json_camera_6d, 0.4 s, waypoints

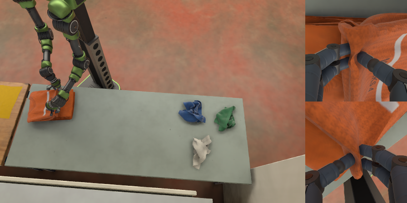R -824 -105 1847, -24 37 90, -79 -61 4, 3, tips 0 -9 142, 12 11 145, -12 11 146. L -817 78 1765, -24 38 90, -97 -6 -23, 4, tips 0 9 142, 12 -12 146, -12 -11 145. Base. Camera 2599, 2 -40 -91
{"right": {"position": [-0.824, -0.105, 1.847], "rotation": [-0.558, 0.702, -0.443, -0.794, -0.607, 0.038], "gripper": 0.003, "thumb": [0.000, -0.009, 0.142], "index": [0.012, 0.011, 0.145], "middle": [-0.012, 0.011, 0.146]}, "left": {"position": [-0.817, 0.078, 1.765], "rotation": [0.033, 0.924, -0.380, -0.971, -0.061, -0.233], "gripper": 0.004, "thumb": [0.000, 0.009, 0.142], "index": [0.012, -0.012, 0.146], "middle": [-0.012, -0.011, 0.145]}, "base": [0.000, 0.000, 0.000]}

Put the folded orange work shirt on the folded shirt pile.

{"right": {"position": [-0.789, -0.091, 1.882], "rotation": [-0.565, 0.717, -0.408, -0.809, -0.580, 0.100], "gripper": 0.000, "thumb": [0.000, 0.008, 0.133], "index": [0.012, -0.005, 0.138], "middle": [-0.012, -0.006, 0.138]}, "left": {"position": [-0.781, 0.092, 1.801], "rotation": [0.035, 0.923, -0.384, -0.987, -0.030, -0.161], "gripper": 0.000, "thumb": [0.000, -0.009, 0.133], "index": [0.012, 0.005, 0.138], "middle": [-0.012, 0.005, 0.138]}, "base": [0.000, 0.000, 0.000]}
